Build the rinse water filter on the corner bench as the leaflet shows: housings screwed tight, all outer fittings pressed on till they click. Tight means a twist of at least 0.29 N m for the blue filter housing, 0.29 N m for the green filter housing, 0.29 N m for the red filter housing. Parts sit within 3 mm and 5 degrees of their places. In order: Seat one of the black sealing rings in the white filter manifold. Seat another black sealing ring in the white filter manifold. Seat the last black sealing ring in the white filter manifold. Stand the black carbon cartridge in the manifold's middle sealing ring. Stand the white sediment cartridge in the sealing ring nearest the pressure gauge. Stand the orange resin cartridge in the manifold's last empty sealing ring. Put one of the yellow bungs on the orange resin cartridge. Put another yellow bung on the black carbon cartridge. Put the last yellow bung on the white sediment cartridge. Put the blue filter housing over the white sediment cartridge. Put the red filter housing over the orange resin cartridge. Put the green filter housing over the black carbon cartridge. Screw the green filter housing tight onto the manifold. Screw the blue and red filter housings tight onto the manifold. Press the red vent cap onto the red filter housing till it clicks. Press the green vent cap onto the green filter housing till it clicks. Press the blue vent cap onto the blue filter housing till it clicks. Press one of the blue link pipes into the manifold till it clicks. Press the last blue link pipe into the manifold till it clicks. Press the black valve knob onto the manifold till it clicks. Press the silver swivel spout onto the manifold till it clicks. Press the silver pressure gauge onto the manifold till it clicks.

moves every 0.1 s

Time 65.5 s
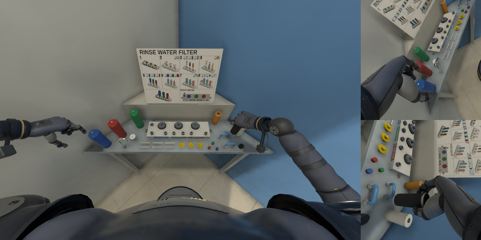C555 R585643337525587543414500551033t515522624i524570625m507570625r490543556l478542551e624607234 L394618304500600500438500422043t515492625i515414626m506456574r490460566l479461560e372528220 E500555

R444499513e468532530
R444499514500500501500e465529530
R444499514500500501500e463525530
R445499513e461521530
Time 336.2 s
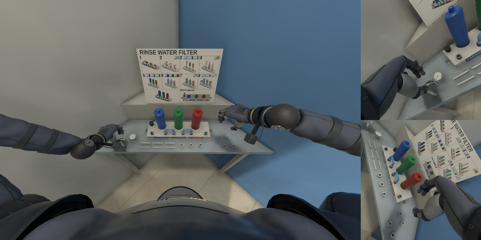C555 R558618322505599516432492573041t515519624i523574625m506575625r490540566l479539560e641563252 L423649322500598518499518402027t515474625i523433625m506432625r490460566l479461560e381539279 E500555

R553500481495502502500
R552500482495503502500
R552500482495503501500
R553500481495502501500e495474458
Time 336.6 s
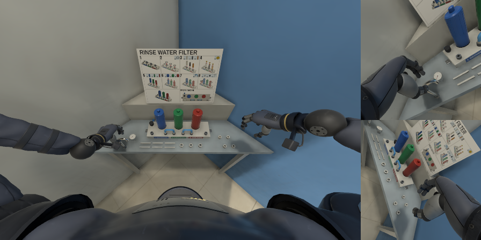C555 R581618314503600509435495576041t515519624i523574625m506575625r490540566l479539560e643548229 L423649322500598518499518402027t515474625i523433625m506432625r490460566l479461560e381539279 E500555

R552501481495502502500
R547500483496502502500
R540500486496501501500 L500500500
R528500491497501501500
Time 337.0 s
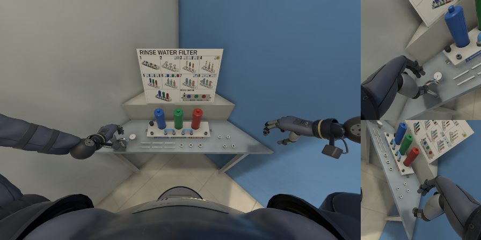C555 R605618305501600502438499579041t515519624i523574625m506575625r490540566l479539560e640541216 L423649322500598518499518402027t515474625i523433625m506432625r490460566l479461560e381539279 E500555

R516501494
R507500497
hold
hold
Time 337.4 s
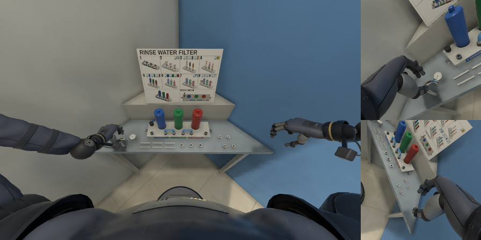C555 R609618303500600500439500579041t515519624i523574625m506575625r490540566l479539560e640540214 L423649322500598518499518402027t515474625i523433625m506432625r490460566l479461560e381539279 E500555

hold
hold
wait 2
R499501499
hold
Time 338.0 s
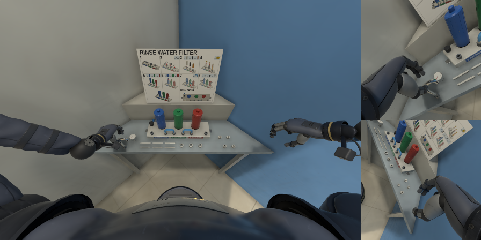C555 R609618303500600500439500579041t515519624i523574625m506575625r490540566l479539560e640540214 L423649322500598518499518402027t515474625i523433625m506432625r490460566l479461560e381539279 E500555

hold
L500495492
L499489483
L499483475
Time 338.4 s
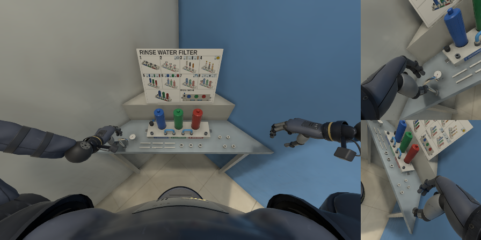C555 R609618303500600500439500579041t515519624i523574625m506575625r490540566l479539560e640540213 L423646317500598518499518402027t515474625i523432625m506432625r490460566l479461560e379537276 E500555

R500499499 L500480470
L500483473
L500488481
L501494492
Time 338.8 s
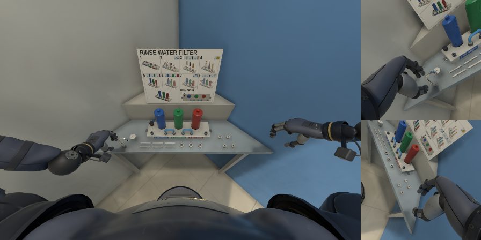C555 R609618303500600500439500579041t515519624i523574625m506575625r490540566l479539560e640540214 L423640308500598518499518402027t515474625i523432625m506432625r490460566l479461560e376532268 E500555

L500499498
hold
hold
hold
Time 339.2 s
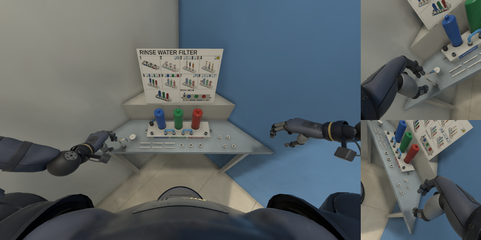C555 R609618303500600500439500579041t515519624i523574625m506575625r490540566l479539560e640540214 L423639307500598518499518402027t515474625i523432625m506432625r490460566l479461560e376531267 E500555

L501499501500501499500
L505497503501502497500
L509495506503504495500
L513492507504506492500e497500492
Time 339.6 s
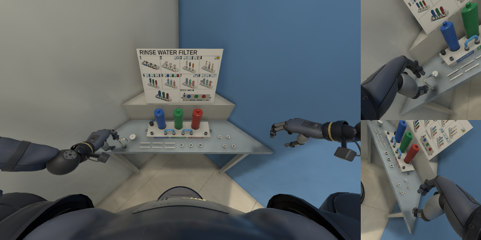C555 R609618303500600500439500579041t515519624i523574625m506575625r490540566l479539560e640540214 L425638308505598519496520402027t515474625i523432625m506432625r490460566l479461560e376531266 E500555

L517490507504508490500e497499491
L520488507504511489500e496499488
L521487505504514489500e494500485
L521487501503515490500e494502484
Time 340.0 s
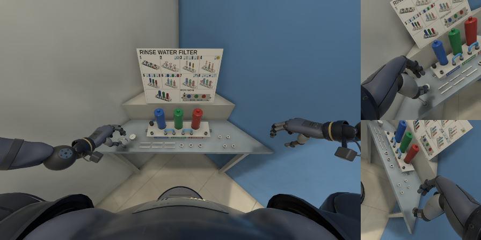C555 R609618303500600500439500579041t515519624i523574625m506575625r490540566l479539560e640540214 L436632312526594523481528406027t515474625i523432625m506432625r490460566l479461560e374531261 E500555

L519489497501516491500e493503482
L516492494499518494500e493504481
L510496491498518498500e494506481
L504501489497516501500e494507482
